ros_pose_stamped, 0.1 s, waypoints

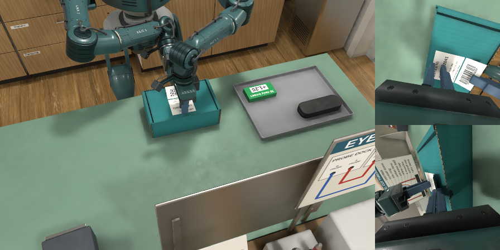R 447 6 90, 88 -7 -47, -47 4 -88, 0. L 541 -3 88, 3 -1 -100, -100 7 -3, 14. Base. Camera 1222 -232 926, -58 20 -79, 33 94 0
right_pose: {position: {x: 0.4472, y: 0.0057, z: 0.0900}, orientation: {x: -0.580, y: 0.630, z: -0.381, w: 0.349}}
right_gripper: {position: 0.0000}
left_pose: {position: {x: 0.5405, y: -0.0032, z: 0.0876}, orientation: {x: -0.684, y: 0.730, z: -0.012, w: 0.009}}
left_gripper: {position: 0.0142}
base: {forward: 0.0000, left: 0.0000, turn_left: 0.000}

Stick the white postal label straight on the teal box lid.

right_pose: {position: {x: 0.4475, y: 0.0057, z: 0.0946}, orientation: {x: -0.579, y: 0.626, z: -0.386, w: 0.352}}
right_gripper: {position: 0.0130}
left_pose: {position: {x: 0.5407, y: -0.0031, z: 0.0823}, orientation: {x: -0.686, y: 0.727, z: -0.012, w: 0.008}}
base: {forward: -0.0003, left: -0.0002, turn_left: 0.000}
